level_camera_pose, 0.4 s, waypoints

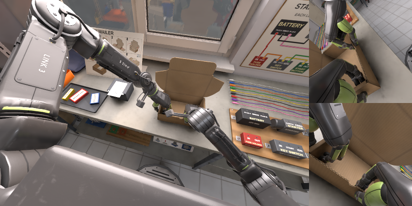R 159 534 279, 1 100 -1, 23 1 97, 0, tips 14 39 124, 22 51 126, 6 52 125, -10 43 56, -22 42 51. L 34 547 338, -7 100 4, -98 -8 19, 16, tips 14 -32 122, 22 -62 123, 6 -63 122, -10 -42 57, -22 -42 51. Base. Head 16 54. Camera 594, 0 81 58, 100 0 0
R540633320501600499523501597000t500500500i500500500m500500500r500500500l500500500 L509637334493600504402492519016t500500500i500500500m500500500r500500500l500500500 B500500500 E500500

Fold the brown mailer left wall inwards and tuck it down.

R539634320501600498523501597000t505525489i497484493m499494497r500499500l501498502 L509638334493600503402492519001t505469487i499510497m500510497r500499499l501501501
